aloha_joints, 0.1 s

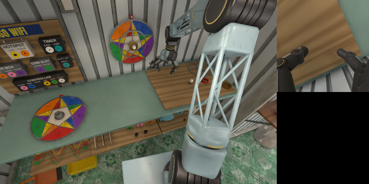R joints 27 32 18 95 -11 55 -64, 732 -157 106, -1 1 -100, 50 86 1, 73, tips 0 -49 176, 30 123 159, 0 47 178, -30 124 157. Torso joints 334. Base. Camera 17 188 723, 65 -12 -75, -19 -98 0
[0.463, 0.563, 0.319, 1.657, -0.193, 0.963, -1.121, 0.48, 0.000, -0.049, 0.176, 0.030, 0.123, 0.159, 0.000, 0.047, 0.178, -0.030, 0.124, 0.157, 0.334, 0.000, 0.000, 0.000]

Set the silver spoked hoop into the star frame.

[0.461, 0.600, 0.230, 1.579, -0.151, 0.987, -1.227, 0.48, 0.000, -0.049, 0.176, 0.030, 0.125, 0.157, 0.000, 0.047, 0.178, -0.030, 0.124, 0.157, 0.334, 0.000, 0.000, 0.000]
